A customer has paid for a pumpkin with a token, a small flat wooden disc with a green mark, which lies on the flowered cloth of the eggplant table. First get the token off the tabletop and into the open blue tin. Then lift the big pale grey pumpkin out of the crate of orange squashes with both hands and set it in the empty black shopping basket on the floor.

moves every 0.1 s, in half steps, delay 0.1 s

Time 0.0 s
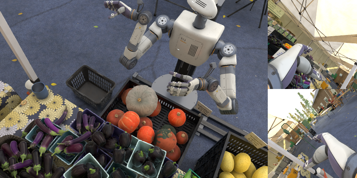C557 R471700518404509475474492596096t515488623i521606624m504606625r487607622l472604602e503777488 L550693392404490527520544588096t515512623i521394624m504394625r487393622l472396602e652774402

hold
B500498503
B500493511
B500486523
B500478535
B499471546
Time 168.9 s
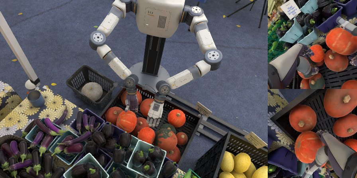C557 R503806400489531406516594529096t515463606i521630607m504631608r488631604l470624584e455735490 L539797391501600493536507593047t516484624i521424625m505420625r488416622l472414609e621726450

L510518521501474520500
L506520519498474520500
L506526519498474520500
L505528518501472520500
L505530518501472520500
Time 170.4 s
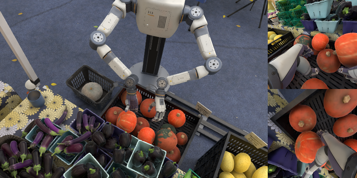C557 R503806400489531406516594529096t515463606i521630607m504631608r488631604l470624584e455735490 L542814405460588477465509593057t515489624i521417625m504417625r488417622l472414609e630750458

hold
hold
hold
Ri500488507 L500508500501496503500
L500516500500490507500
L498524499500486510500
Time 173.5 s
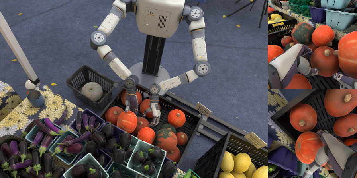C557 R503805399489531406515594530096t515463606i522629607m504631608r488631604l470624584e456735489 L536829402452580465442500581057t514489624i521417626m504417625r488417622l472414609e619763462

L491502496t503500501
R497496491i498487508 L487502494
L486502493i501502500
R498496489 L483502493
R498496489i498488507 L481504492t503498500r500505500l500506500
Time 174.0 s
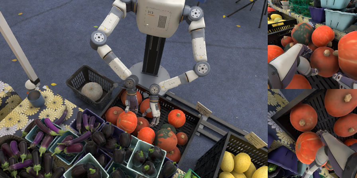C557 R503805399488531406515594529096t515463606i522629608m504631608r488631604l470624584e456735489 L536829401452580465442500581058t514490625i520417626m504417625r488417622l472414609e618763461

Ri497489506 L481504492t502493500i500503500m500502501
R498496492 L483502493t501493499m500502500
Ri498492504 Lt500494500
Li501504500
Ri499493504 Lt501496500
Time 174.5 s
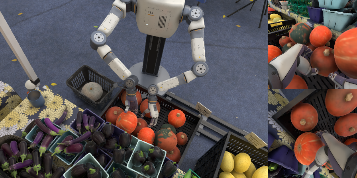C557 R502805398488530405515595529096t515463606i520626609m504631608r488631604l470624584e456735489 L533829400452580465442500581055t514488624i520416625m504419625r488421622l472420609e615763461

Ri500494503
Ri500495503 Lt501498500i501503500m500499500
Lt501500500i501502500
Ri500495503 L493504495m500498500
R500500500i500496503 Lt500501500i501501500
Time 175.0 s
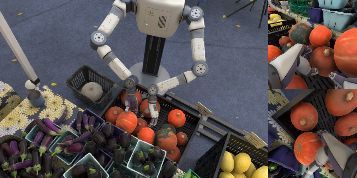C557 R503805398488530405515595528096t515463606i520627609m504631608r488631604l470624584e456735489 L533829400452580465442500581056t514489624i520416625m504419625r488421622l472420609e615763461

R499502502i500496502 L491502496
R498504503 L491502496
R498504503 L489502495t501499500i501501500
R499504504 Lt502498500i501502500
R499504504i500495503 L491504496
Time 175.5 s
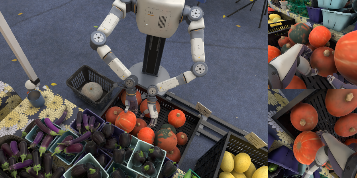C557 R502806399488530405515595528096t515463606i521629607m504631608r488631604l470624584e455735490 L532829399452580465442500581058t513490624i520416625m504417625r488421622l472420609e614763461

R499504504
R499506504i499496502 Lt502499500
R501506506 Lt502500500i501501500
R501506506i500499501
R499506504
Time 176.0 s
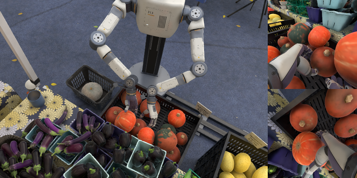C557 R503806400488529405515595528096t515463606i520625609m504631608r488631604l470624584e455736490 L531829398452580465442500581058t513490624i520416625m504417625r488421622l472420609e613763461

R499506504i500503499
R499506504i500504498
Ri500503498
hold
hold
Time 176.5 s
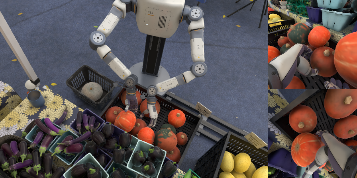C557 R503807401488530405515595528096t515463606i521629608m504631608r488631604l470624584e454736490 L531829398452580465442500581058t513490624i520416625m504417625r488421622l472420609e613763461

hold
Lt502500500
hold
R498502499
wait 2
L496502499
R499500502 L497502501
R498500506 L499502502
R499498509 L501502503
R500498510 L502502504
R501496513 L505502506
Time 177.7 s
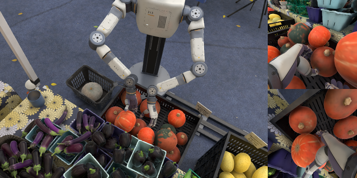C557 R502807403488530405515595528096t515463606i521629607m504631608r488631604l470624584e453736491 L532829399452580465442500581058t514490624i521416625m504417625r488421622l472420609e614763461

R500496514 L508502506
R501496516 L510500507t500499500r500495500l500494500e509496497
R502498511 Le507494497
Ll500496500
hold
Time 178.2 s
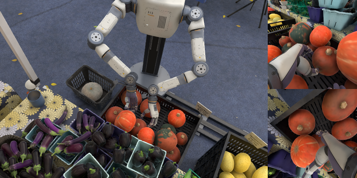C557 R503807406488530405515595528096t515463606i521629607m504631608r488631604l470624584e452736492 L533829400451580466442500582057t515490624i521417625m504417625r488417622l472415609e616763461

hold
R501488516 L508480506
R502476528 L518460512
R502464540 L526440515
R503460546 L525434517501500498500t500505500i500495500m500494500r500494500l500495500e538468490
